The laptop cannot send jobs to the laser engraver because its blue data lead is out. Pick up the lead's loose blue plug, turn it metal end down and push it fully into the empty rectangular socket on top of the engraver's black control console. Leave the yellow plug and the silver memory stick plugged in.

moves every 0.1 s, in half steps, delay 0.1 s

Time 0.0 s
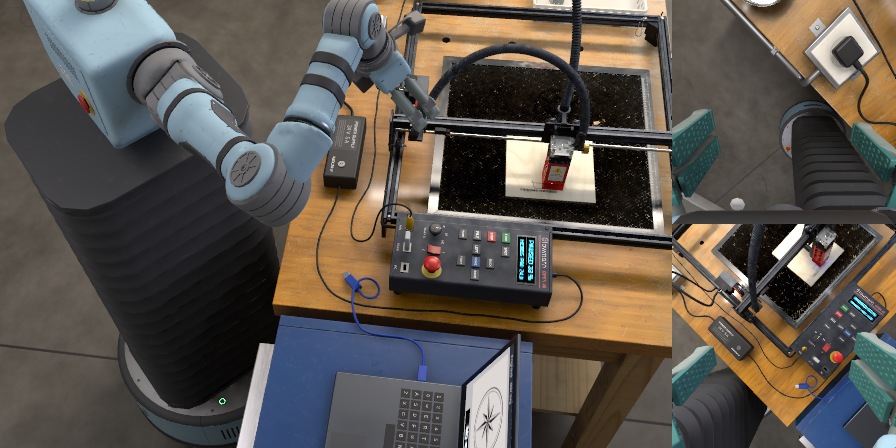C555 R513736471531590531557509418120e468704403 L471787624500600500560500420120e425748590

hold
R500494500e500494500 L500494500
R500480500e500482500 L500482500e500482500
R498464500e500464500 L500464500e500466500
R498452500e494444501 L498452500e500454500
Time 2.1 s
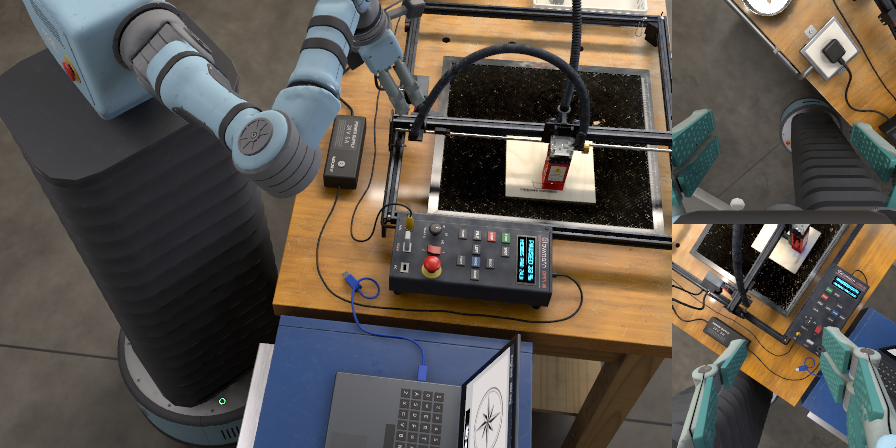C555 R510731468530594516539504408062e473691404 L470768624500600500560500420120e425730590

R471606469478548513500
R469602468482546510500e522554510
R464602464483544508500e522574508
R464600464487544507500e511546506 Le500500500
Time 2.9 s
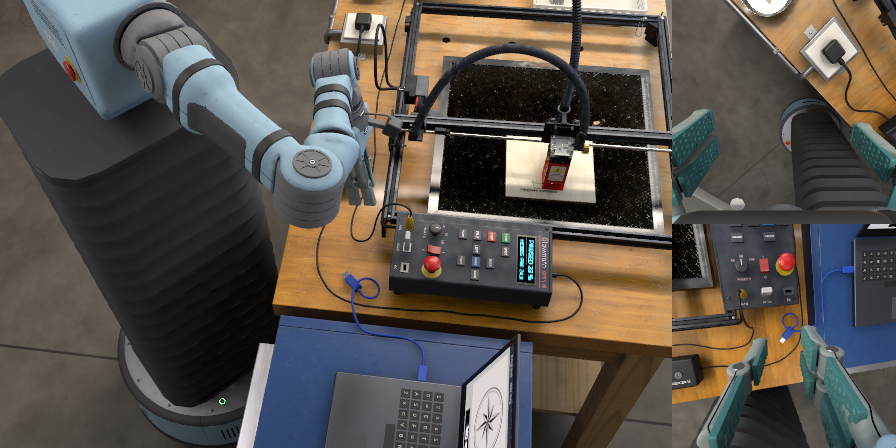C555 R497778454516596479472484405033e480711407 L471768624500600500560500420120e425729590

R464596463499544496500e450596484
R466600464501546494500
R473604469504546491500
R484608483510546488500
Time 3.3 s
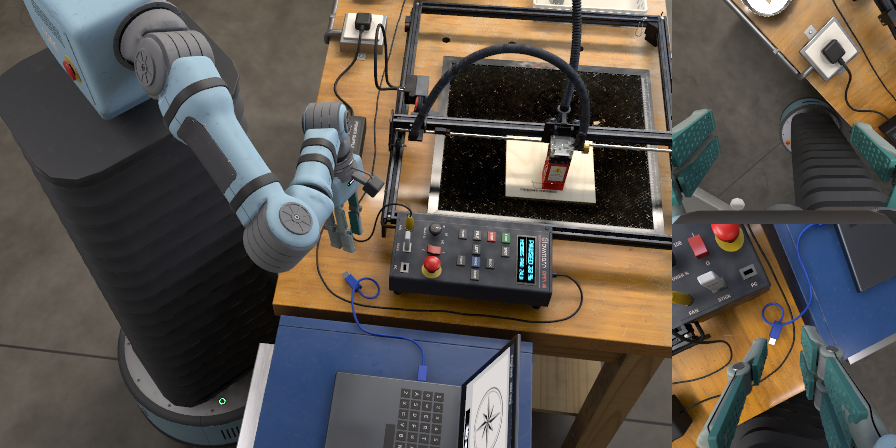C555 R490800447511596475441486420033e469733404 L471768624500600500560500420120e425729590

R494606499513542485500
R498586511512532487500
R499562516508520490500
R501534514505510493500
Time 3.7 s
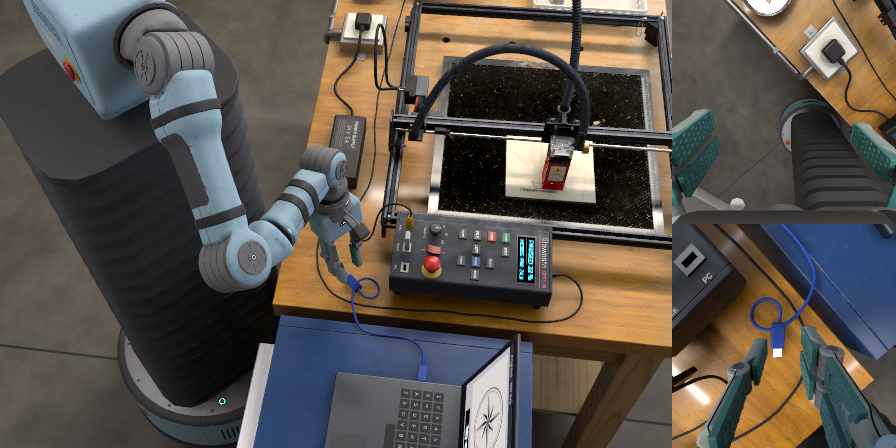C555 R489821446513597480420498439033e450754407 L471768624500600500560500420120e425729590

R501510506
hold
hold
R502518500512498508500
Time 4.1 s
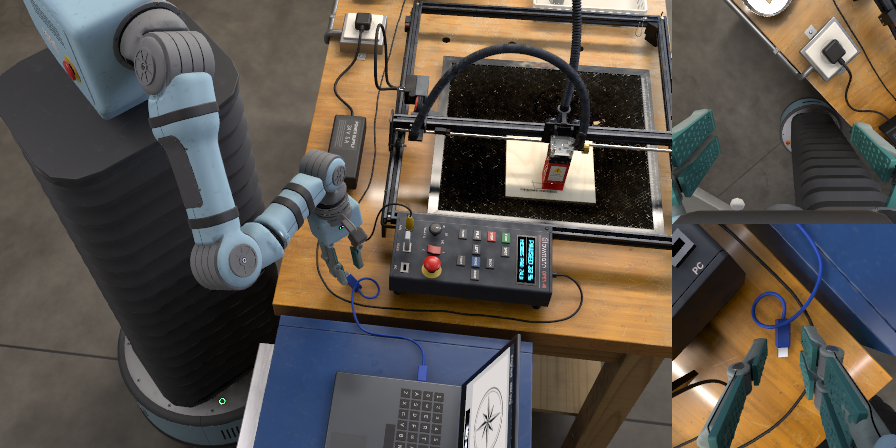C555 R489824447514597480419500441033e446759410 L471768624500600500560500420120e425729590

R504534497522498516500
R505532495524500518500
R507524494521500514495
R508516490516500509500
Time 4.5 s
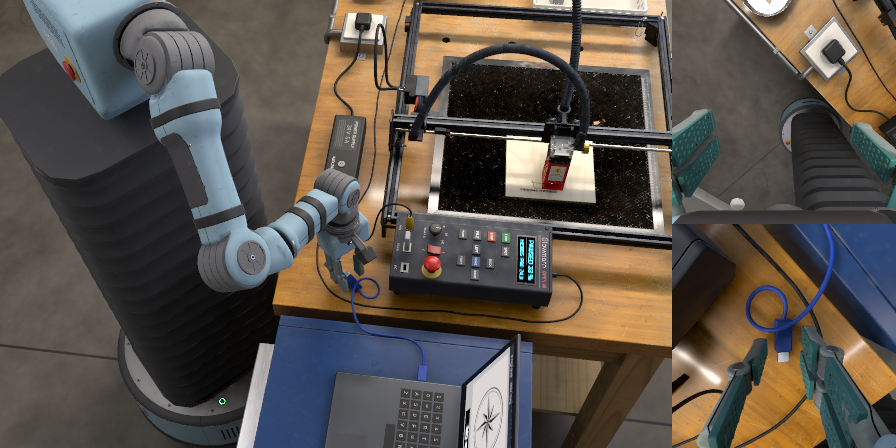C555 R490830447504600494419499441032e450754407 L471768624500600500560500420120e425729590

R508506488509500506493
R508500488
R508500490502500500492
R505500495
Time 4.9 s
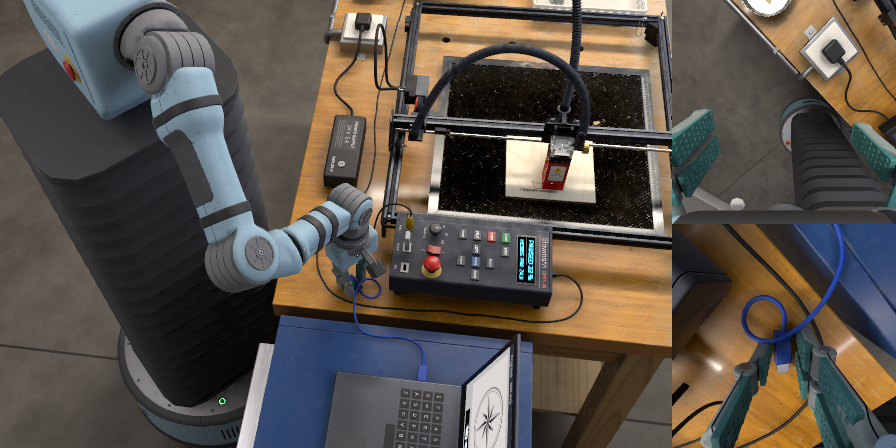C555 R492832444500600500419500441021e454749405 L471768624500600500560500420120e425729590

hold
hold
hold
R500506500
R498510500500500500491
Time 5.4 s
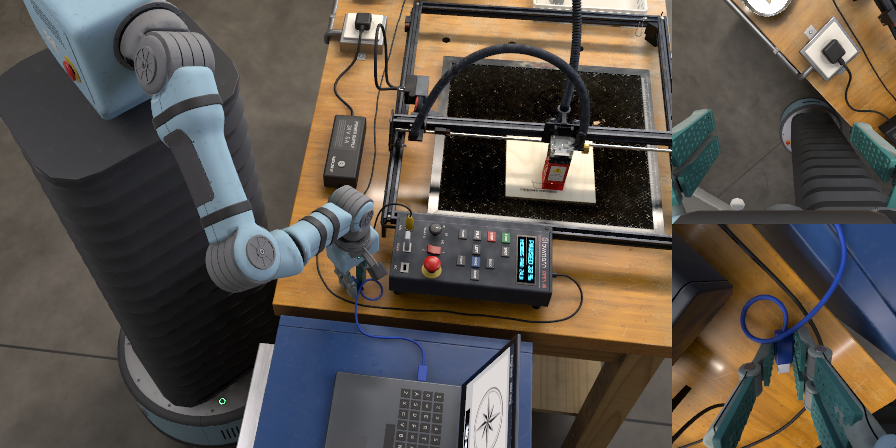C555 R492832444500600500419500441018e454749405 L471768624500600500560500420120e425729590

R498508500500500500491
R498504500500500500492
hold
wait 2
R499490506509482496500
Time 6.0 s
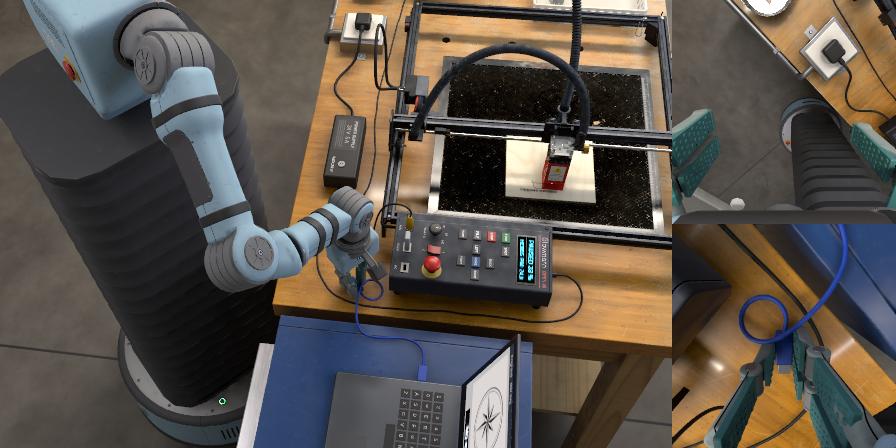C555 R492833444500600500419500441016e454750405 L471768624500600500560500420120e425729590

R499476516523464491500
R493466534532452487500
R485462548540444484500
R480468551545444479500
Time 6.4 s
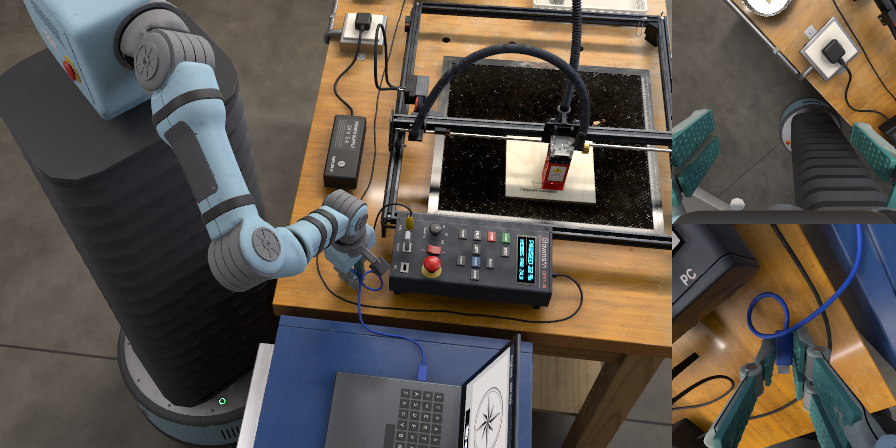C555 R491828448505599515435514425016e458738400 L471768624500600500560500420120e425729590

R479476545546450474500
R488486523535468470500
R497492505524484469500
R496496501521490471500
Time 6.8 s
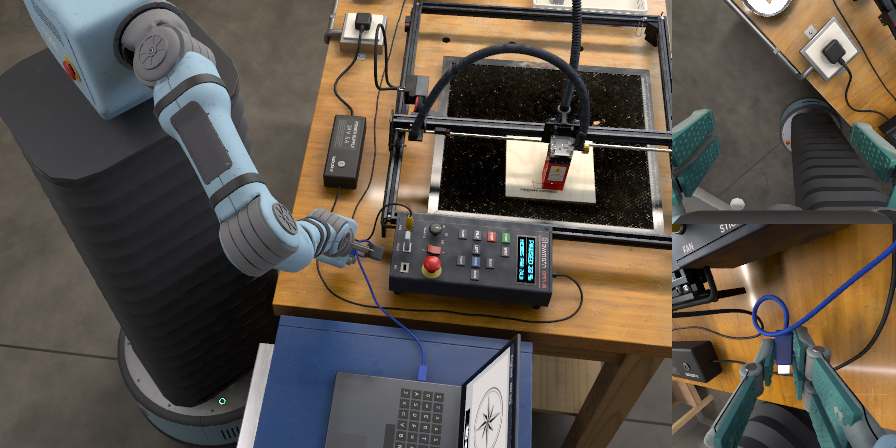C555 R488823456513588545470547417016e463725398 L471768624500600500560500420120e425729590

R494496501519490472500
R499494496513496473500
R506494491507502474500e463512491
R508492490503504475500
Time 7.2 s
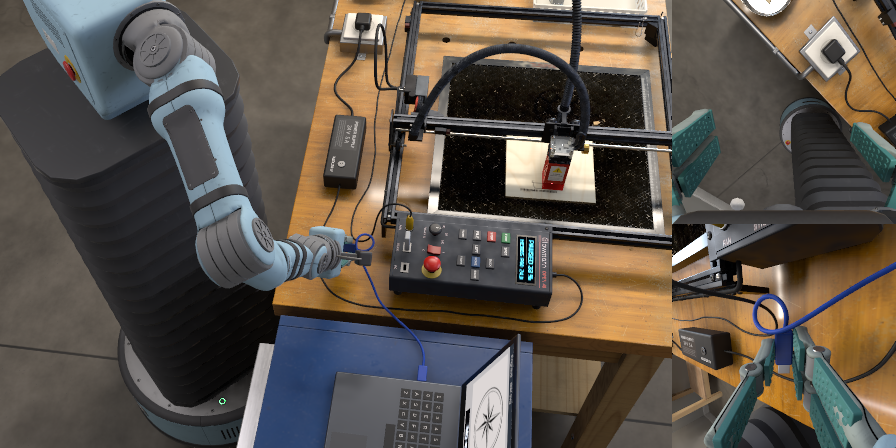C555 R488822456527577558487563423016e454728395 L471768624500600500560500420120e425729590

R512498487503506473500
R510496488503504475500
R510488488504506469500
R517474482501512453500
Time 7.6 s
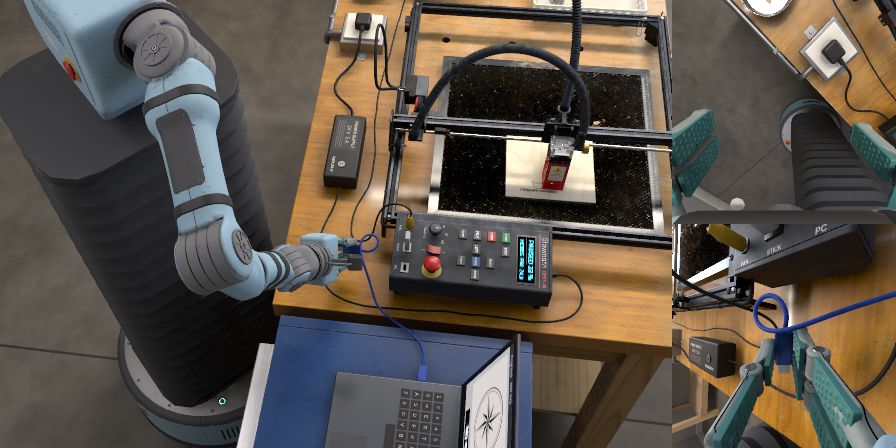C555 R490821454542569559497566425016e447731394 L471768624500600500560500420120e425729590

R523462475496520442500
R527452470490526439500
R531446471482530440500
R535448472477532448500
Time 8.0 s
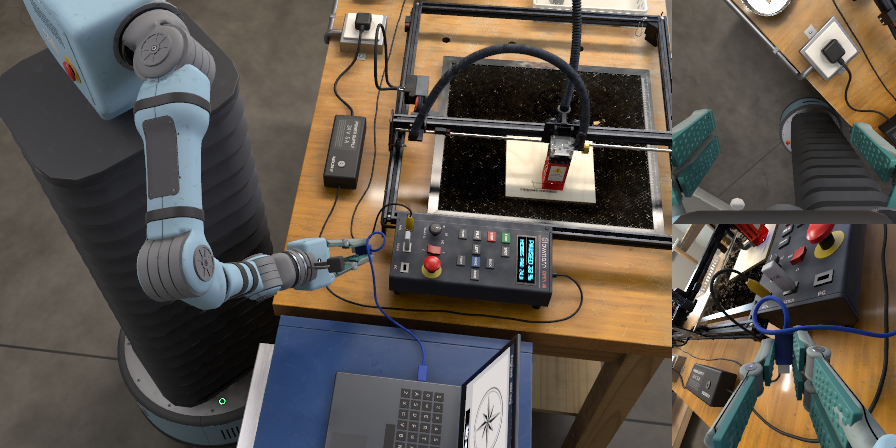C555 R495813449572548550513562423016e432736394 L471768624500600500560500420120e425729590

R540454475474534454500
R543464479469536459500
R543478483467538468500
R543496489465540477500
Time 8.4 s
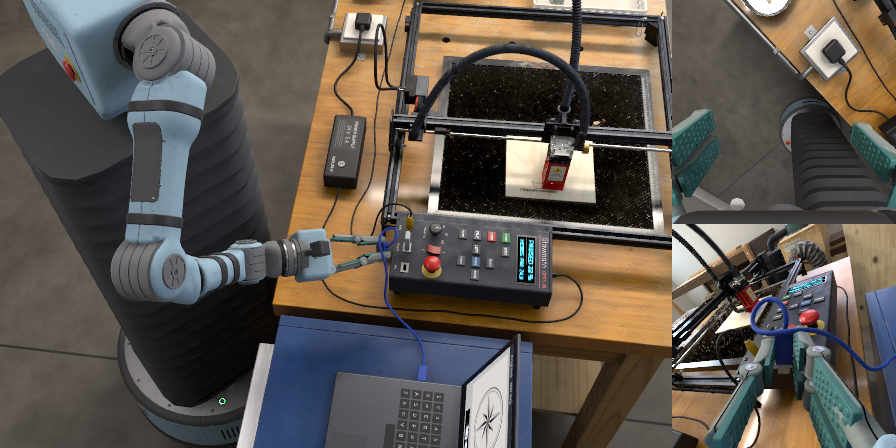C555 R503804443594525522511540409016e421746399 L471768624500600500560500420120e425729590

R536510497467538486500
R523514503474530493500
R511514506482520500500
hold
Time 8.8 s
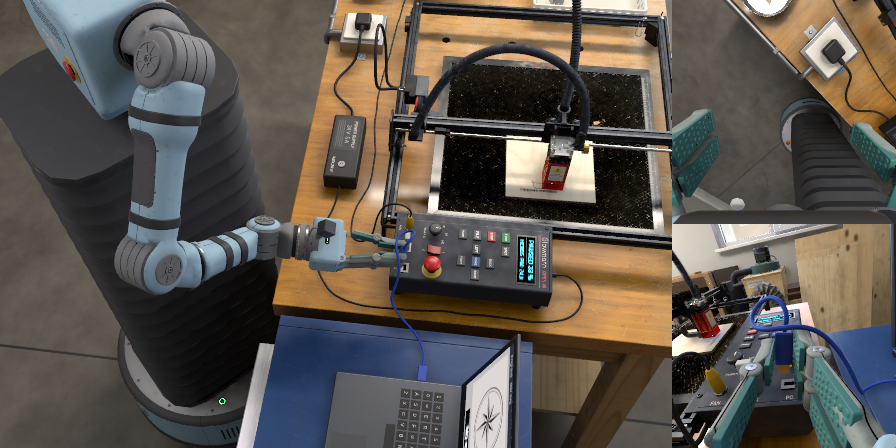C555 R511805442599513491489517402016e416763414 L471768624500600500560500420120e425729590

hold
R500500500500500500500
hold
hold
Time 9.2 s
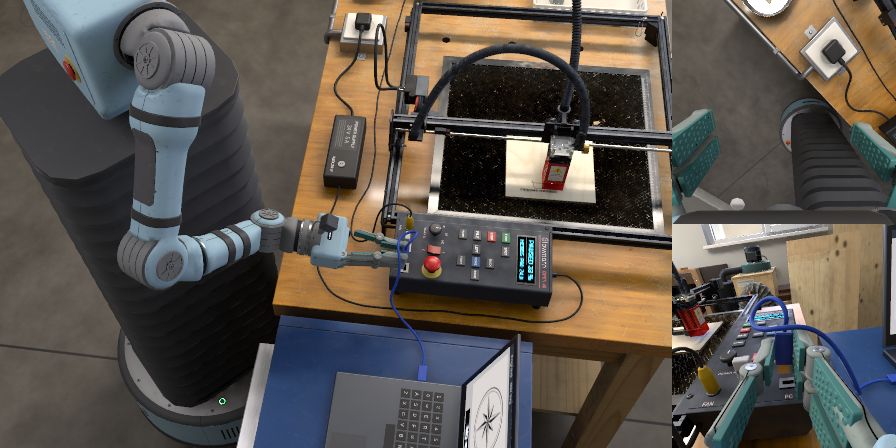C555 R511806442598514486485513402016e416765417 L471768624500600500560500420120e425729590

R502508500500498498500
R502518500499498496500
R502520500
R500516500
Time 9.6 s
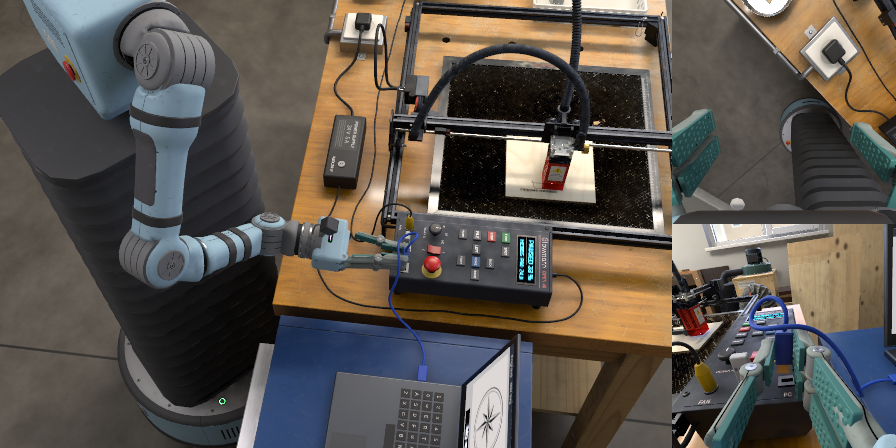C555 R512808442598512487485513402016e416767419 L471768624500600500560500420120e425729590

R500512500500500500500
R500508500
R501506496
R503504493
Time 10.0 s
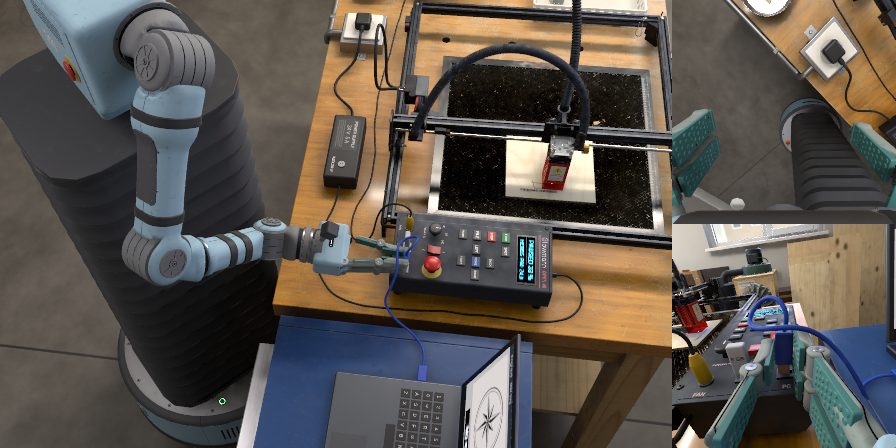C555 R512811442598511487485513402016e417768421 L471768624500600500560500420120e425729590

R504504491
R504506491
R501504496495500497500
R500506498489502494500
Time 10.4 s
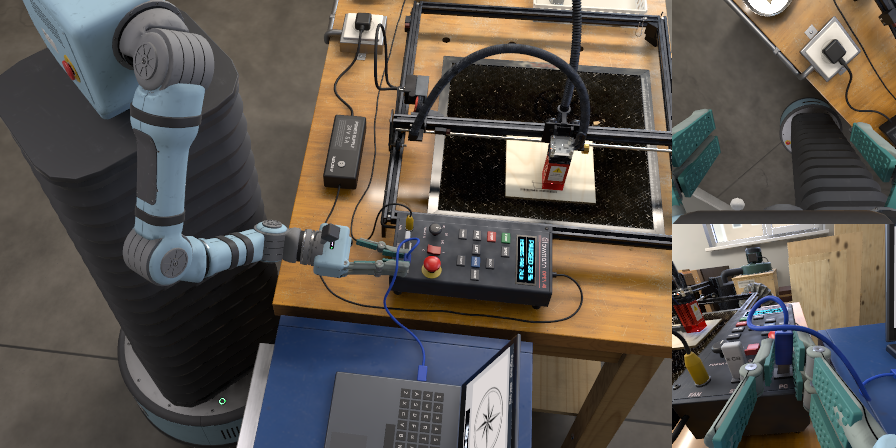C555 R512811441599511487486513402016e417768420 L470768624500600500560500420120e425729590

R498508502486504491500
R499508504485502489500
R499506504488500492500
R499504504491500496500
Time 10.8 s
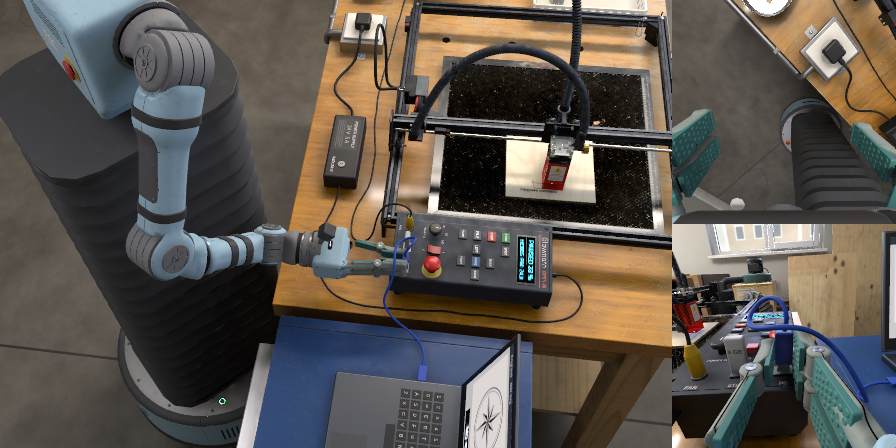C555 R512812442599503485485505401016e417771425 L471768624500600500560500420120e425729590

R498502502
hold
R498500500500500500500
hold
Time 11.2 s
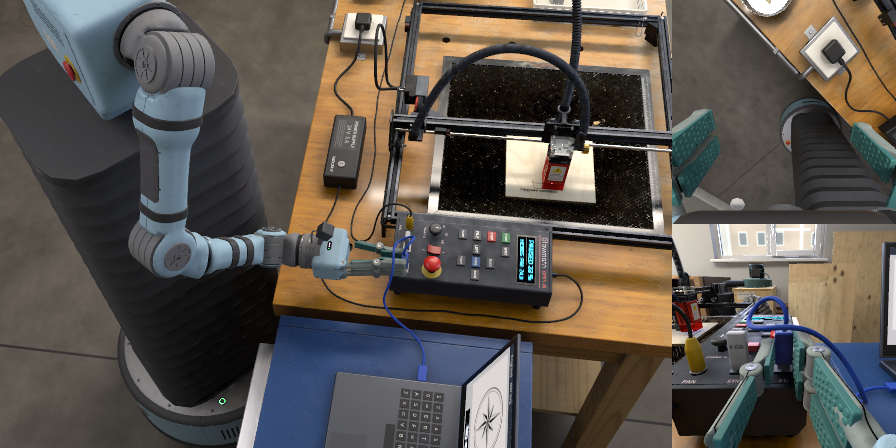C555 R511812442599500485485501401016e417772427 L471768624500600500560500420120e425729590

hold
R498500502500500500510
R498500502500500500505
R500500500
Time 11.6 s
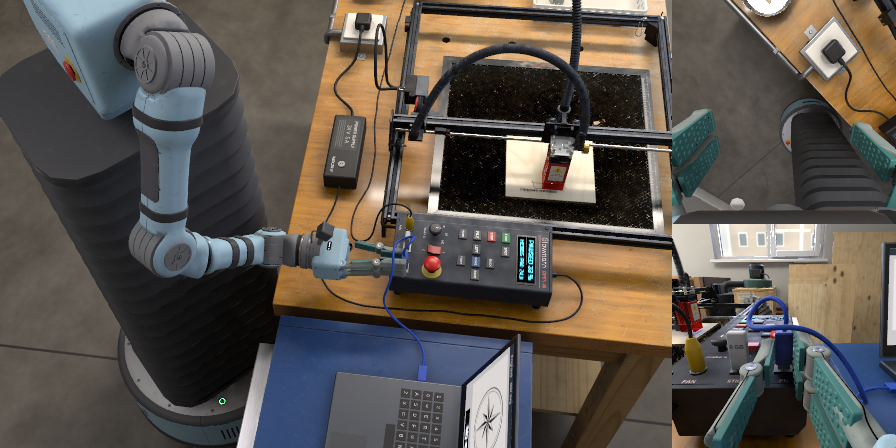C555 R511813442599499485485501401017e417772427 L471768624500600500560500420120e425729590

hold
R500500500
R500496500
R500492500500500500479
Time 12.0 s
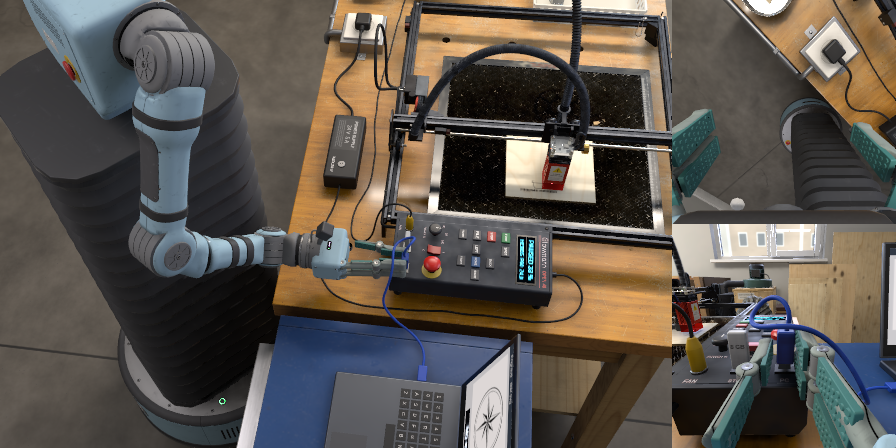C555 R511813443599499485485501401021e417772427 L471768624500600500560500420120e425729590

R500492500
hold
hold
hold
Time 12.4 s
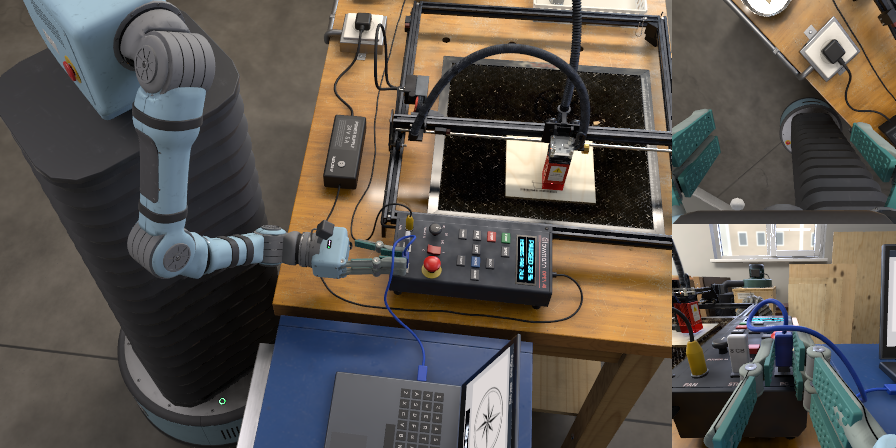C555 R511812442599500485485501401016e417772426 L471768624500600500560500420120e425729590

R500504500
R500510500
R500508500
R500502500
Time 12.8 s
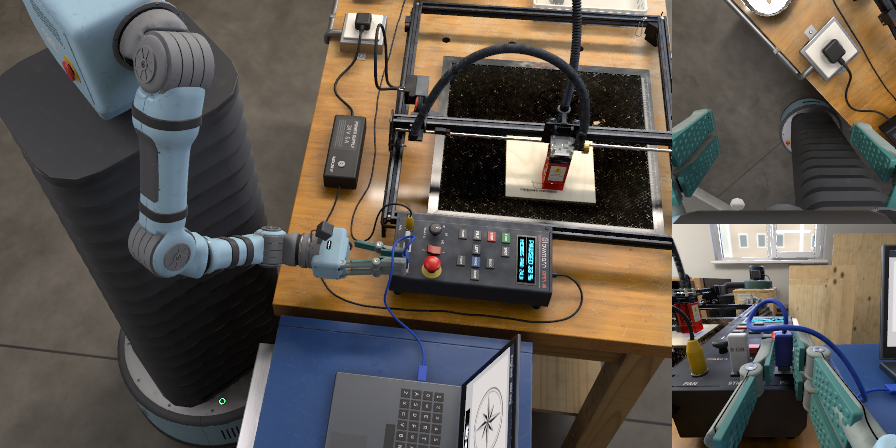C555 R511812443599499485485501401016e417772427 L470768624500600500560500420120e425729590

hold
hold
hold
R500504500
R500506500
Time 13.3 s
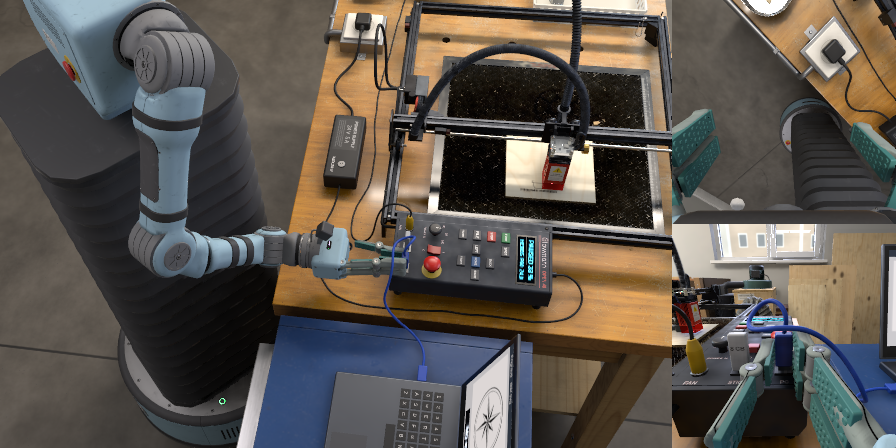C555 R511812443599499485485501401016e417772427 L471768624500600500560500420120e425729590

hold
hold
R500502500500498502512
R498500500500498500513
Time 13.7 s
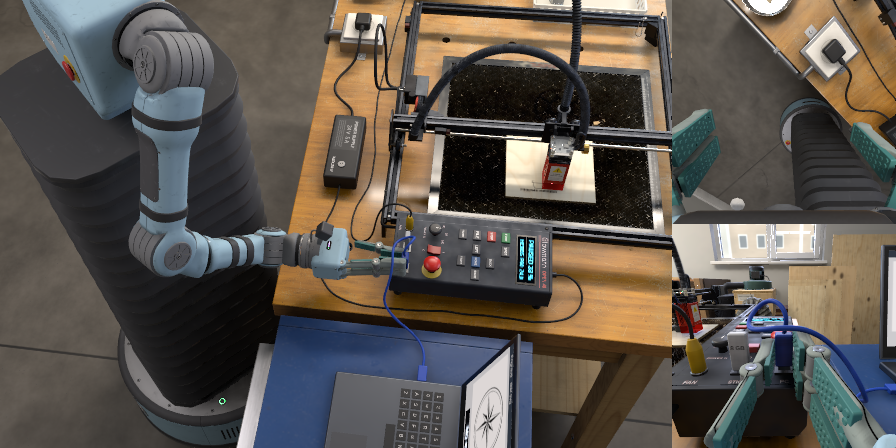C555 R511812443599498485485501401016e417772427 L470768624500600500560500420120e425729590

R484498503500500500500
R466498505
R440496508
R419494513500500500503
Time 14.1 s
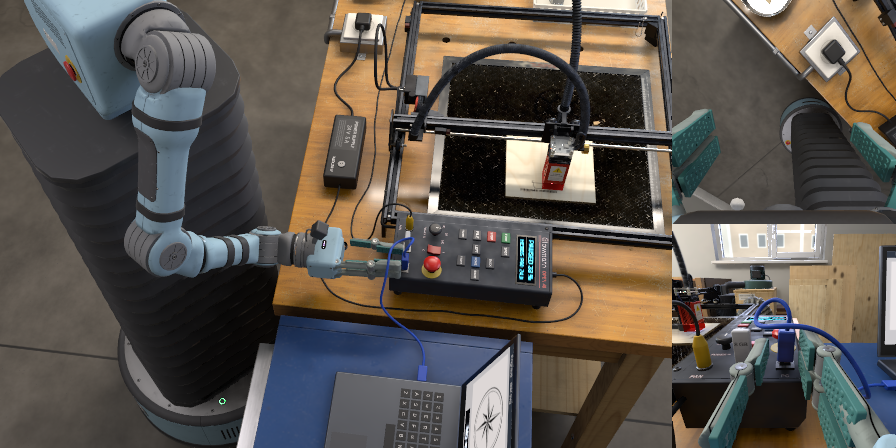C555 R508812443599499485485501401029e414772427 L471768624500600500560500420120e425729590

R415486513
R424478509502500498500
R451478502515506493500
R478478492532512487500
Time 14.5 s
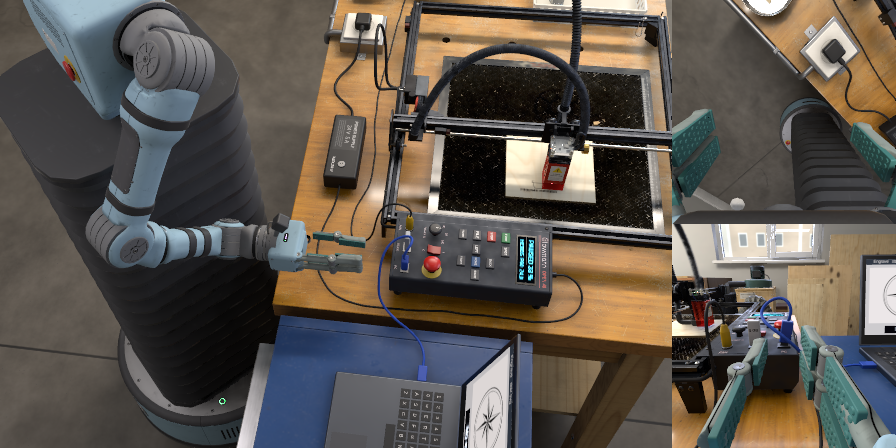C555 R490809446599500484484502401032e399767429 L470768624500600500560500420120e425729590

R491474475547520482500
R491470457559526480500
R492466442563528477500
R497464433562528473500
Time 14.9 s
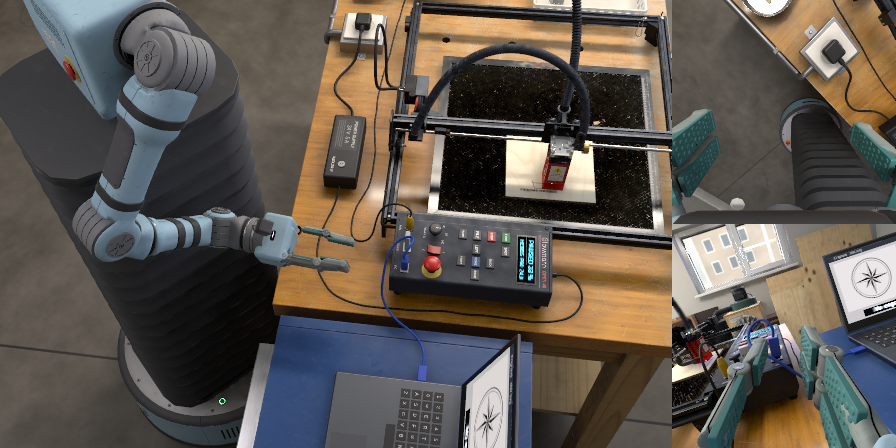C555 R487804440595497470473536411032e396765431 L471768624500600500560500420120e425729590

R503464426561528471500
R511466424561528471500
R524470426561528469500
R533472430559530470500
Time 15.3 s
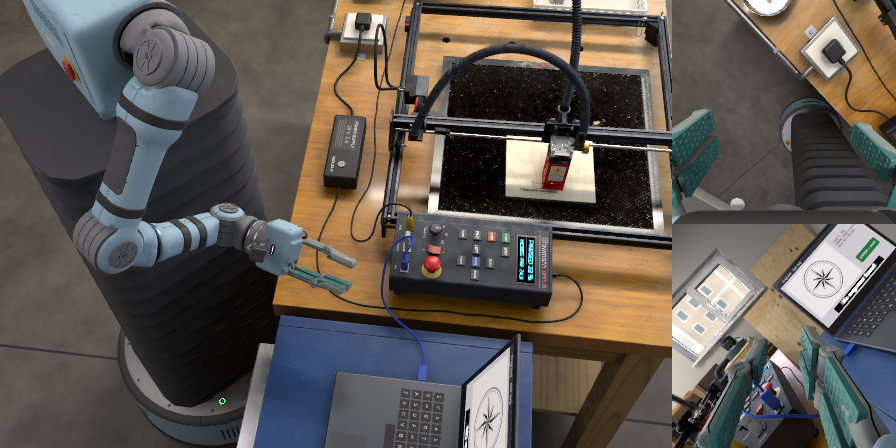C555 R488796425587498451470577444032e400762422 L470768624500600500560500420120e425729590

R541472439559532470500
R546474446559532470500
R552478457557534470500
R558480466558536472500
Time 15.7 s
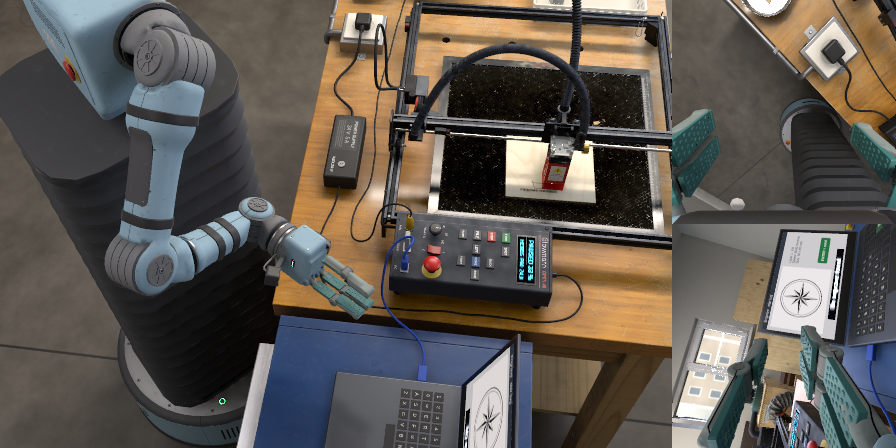C555 R496790411575507435483598490032e417758409 L471768624500600500560500420120e425729590

R560486482558538476500
R560492496557540478500
R561498510556542482500
R559502521558544484500
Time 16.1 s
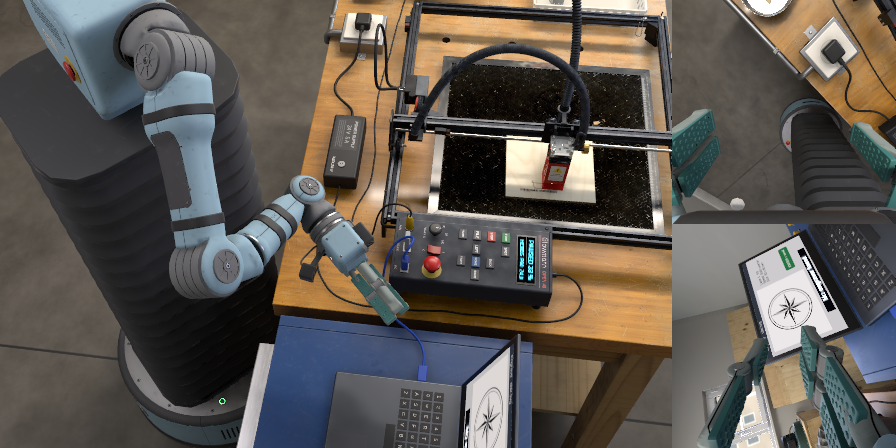C555 R509787406559525423505594535032e443752404 L471768624500600500560500420120e425729590

R551504528556544486500
R546506535556542486500
R541506543557542488500
R536504548557544488500
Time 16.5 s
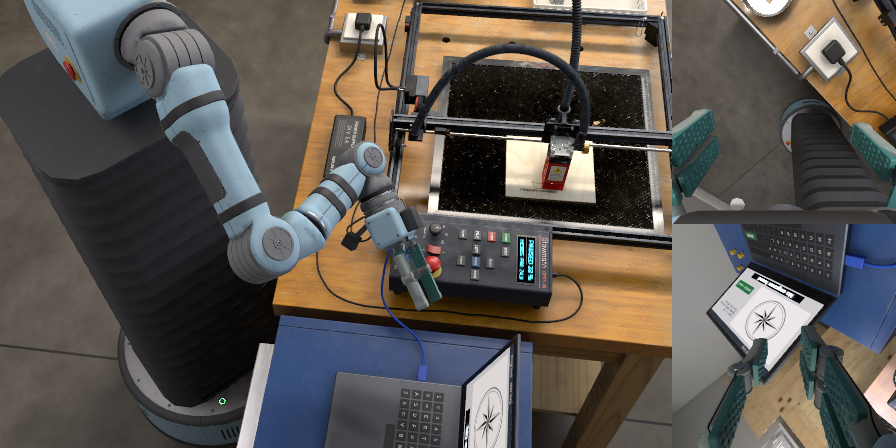C555 R521789412536553424532570564032e463749409 L471768624500600500560500420120e425730590

R527502554557544488500
R520500559555544489500
R513500565551548492500
R506500570551550492500
